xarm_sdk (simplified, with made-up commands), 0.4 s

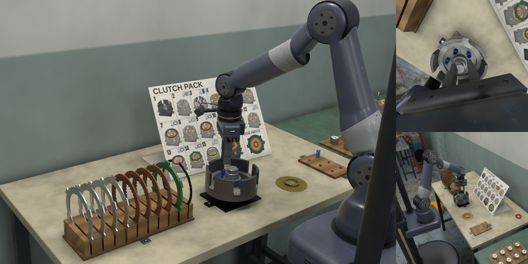R 462 139 125, 0 0 -100, 90 -45 0, 26. Base. Camera -586 985 749, 76 -53 -38, -56 -83 5
arm.set_servo_cartesian([461.8, 139.0, 124.7, 179.8, 0.0, 63.5])
arm.set_gripper_position(201)
base.move(0.0, 0.0, 0.0)

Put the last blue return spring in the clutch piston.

arm.set_servo_cartesian([470.3, 36.3, 125.8, 179.5, 0.2, 63.5])
